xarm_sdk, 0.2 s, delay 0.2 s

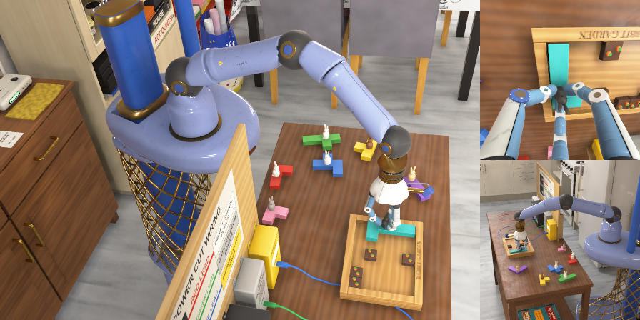R 663 50 56, 4 -9 -99, -12 -99 9, 13, tips 0 -14 145, 13 7 145, -13 8 145. Base. Camera 1017 -794 1122, -52 52 -68, 77 63 -11
arm.set_servo_cartesian([662.9, 50.3, 56.2, 175.0, -3.0, -6.4])
arm.set_gripper_position(79)
arm.move_thumb(0.0, -14.0, 144.8)
arm.move_index(12.5, 7.2, 145.2)
arm.move_middle(-13.2, 7.8, 145.2)
base.move(0.0, 0.0, 0.0)

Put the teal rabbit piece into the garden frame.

arm.set_servo_cartesian([663.3, 51.6, 49.7, 175.0, -3.1, -6.4])
arm.set_gripper_position(162)
arm.move_thumb(0.0, 13.4, 126.1)
arm.move_index(-22.3, -12.1, 114.2)
arm.move_middle(22.0, -13.1, 113.2)
